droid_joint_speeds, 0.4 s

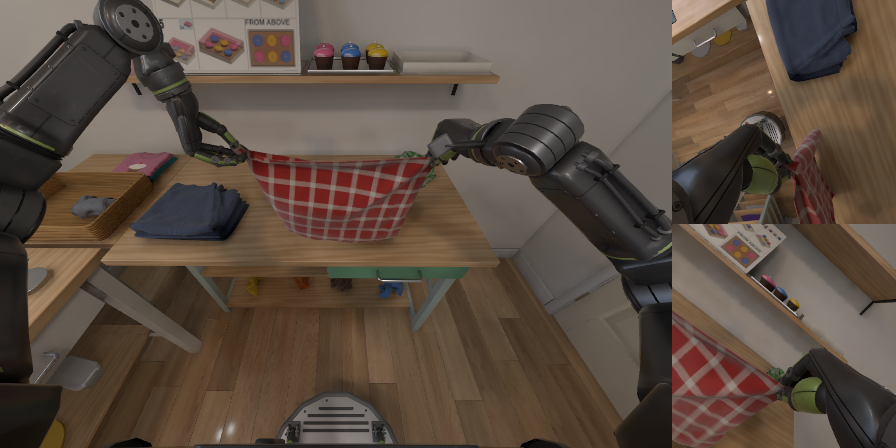R joints 68 52 -44 121 42 -82 49, 542 -211 1171, 43 3 -90, 90 7 43, 0, tips 14 47 124, 23 53 126, 3 50 127, -13 47 121, -28 49 109. L joints 98 41 -68 74 101 -108 149, 547 206 1189, 22 -76 -62, 27 -56 78, 0, tips 16 -45 123, 23 -52 126, 5 -47 126, -12 -47 122, -28 -49 109. Torso joints 458. Base. Head 0 46. Camera 105 0 1428, 70 0 -72, 0 -100 0

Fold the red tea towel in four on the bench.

[-0.01, 0.00, 0.00, 0.00, 0.00, 0.00, 0.00, 0.99, 0.000, 0.000, 0.000, 0.000, 0.000, 0.000, 0.000, 0.000, 0.000, 0.000, 0.000, 0.000, 0.000, 0.000, 0.000, -0.01, 0.00, 0.01, 0.00, -0.01, 0.00, 0.00, 1.00, 0.000, 0.000, 0.000, 0.000, 0.000, 0.000, 0.000, 0.000, 0.000, 0.000, 0.000, 0.000, 0.000, 0.000, 0.000, 0.002, 0.000, 0.000, 0.000, 0.00, 0.00]
